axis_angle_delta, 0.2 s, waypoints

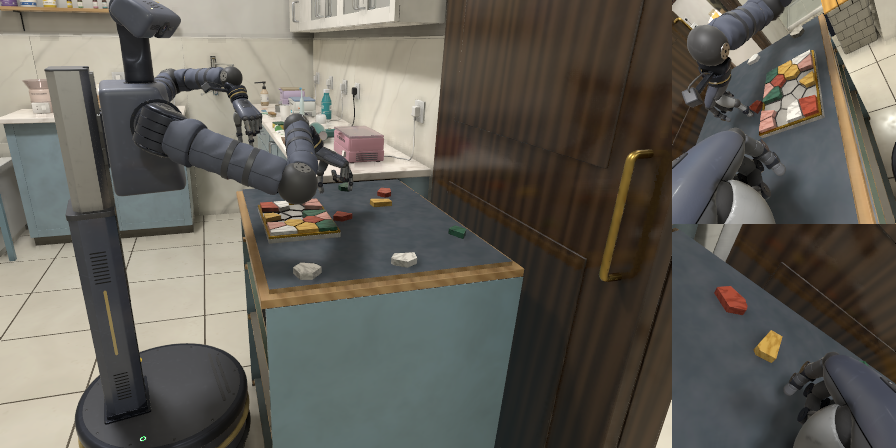R 553 -132 923, 6 -1 -100, 95 -30 6, 48, tips 15 4 124, 15 90 125, 6 43 73, -10 41 63, -21 39 58. L 360 165 1024, 0 0 -100, -22 97 0, 40, tips 15 -9 125, 15 -85 126, 7 -44 74, -10 -41 66, -21 -39 60. Base. Camera -26 -1372 1334, 40 84 -36, 91 -42 1

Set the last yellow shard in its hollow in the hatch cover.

right position: 8.5 -0.6 0.0; rotation: 0.23 -0.44 0.87 0.6; gripper: 4.8; thumb: 0.0 0.0 0.0; index: 0.0 0.0 0.0; middle: 0.0 0.0 0.1; ring: 0.0 -0.1 0.2; little: 0.0 0.0 0.2
left position: -0.1 0.1 0.0; rotation: -0.29 0.02 -0.96 0.5; gripper: 4.0; thumb: 0.0 0.2 0.0; index: 0.0 0.0 0.0; middle: 0.0 0.0 0.0; ring: 0.0 0.0 0.0; little: 0.0 0.0 0.0
base: 0.0 0.0 0.0
